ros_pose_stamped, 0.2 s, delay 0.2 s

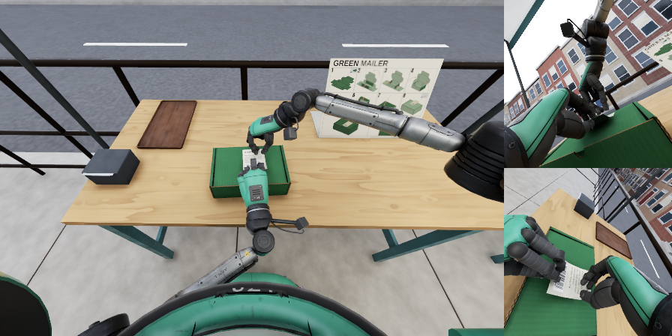R 515 -27 113, 0 0 -100, 28 96 0, 6, tips 15 36 125, 24 57 126, 6 57 125, -10 40 66, -21 39 60. L 440 -16 108, 86 6 -51, -50 -12 -86, 0, tips 14 -41 124, 24 -53 125, 6 -55 124, -10 -43 57, -21 -42 52. Base. Head 0 49. Camera 112 0 553, 60 0 -80, 0 -100 0
right_pose: {position: {x: 0.5150, y: -0.0269, z: 0.1134}, orientation: {x: 0.142, y: 0.990, z: 0.001, w: 0.000}}
right_gripper: {position: 0.0065}
right_thumb: {thumb_x: 0.0148, thumb_y: 0.0356, thumb_z: 0.1248}
right_index: {index_x: 0.0242, index_y: 0.0571, index_z: 0.1259}
right_middle: {middle_x: 0.0061, middle_y: 0.0570, middle_z: 0.1253}
right_ring: {ring_x: -0.0096, ring_y: 0.0398, ring_z: 0.0662}
right_little: {little_x: -0.0209, little_y: 0.0392, little_z: 0.0599}
left_pose: {position: {x: 0.4404, y: -0.0163, z: 0.1078}, orientation: {x: -0.660, y: 0.566, z: -0.353, w: 0.345}}
left_gripper: {position: 0.0000}
left_thumb: {thumb_x: 0.0140, thumb_y: -0.0413, thumb_z: 0.1237}
left_index: {index_x: 0.0239, index_y: -0.0532, index_z: 0.1250}
left_middle: {middle_x: 0.0060, middle_y: -0.0546, middle_z: 0.1239}
left_ring: {ring_x: -0.0097, ring_y: -0.0427, ring_z: 0.0568}
left_little: {little_x: -0.0215, little_y: -0.0417, little_z: 0.0518}
base: {forward: 0.0000, left: 0.0000, turn_left: 0.000}
head: {pan: -0.002, tilt: 0.849}

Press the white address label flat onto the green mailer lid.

right_pose: {position: {x: 0.5142, y: -0.0084, z: 0.0931}, orientation: {x: 0.143, y: 0.990, z: 0.002, w: 0.001}}
right_gripper: {position: 0.0061}
right_thumb: {thumb_x: 0.0148, thumb_y: 0.0357, thumb_z: 0.1248}
right_middle: {middle_x: 0.0060, middle_y: 0.0576, middle_z: 0.1246}
right_ring: {ring_x: -0.0097, ring_y: 0.0397, ring_z: 0.0661}
right_little: {little_x: -0.0215, little_y: 0.0396, little_z: 0.0592}
left_pose: {position: {x: 0.4398, y: -0.0163, z: 0.1055}, orientation: {x: -0.660, y: 0.566, z: -0.353, w: 0.345}}
left_thumb: {thumb_x: 0.0145, thumb_y: -0.0451, thumb_z: 0.1225}
left_index: {index_x: 0.0236, index_y: -0.0520, index_z: 0.1246}
left_middle: {middle_x: 0.0060, middle_y: -0.0527, middle_z: 0.1229}
left_ring: {ring_x: -0.0097, ring_y: -0.0417, ring_z: 0.0578}
left_little: {little_x: -0.0208, little_y: -0.0408, little_z: 0.0524}
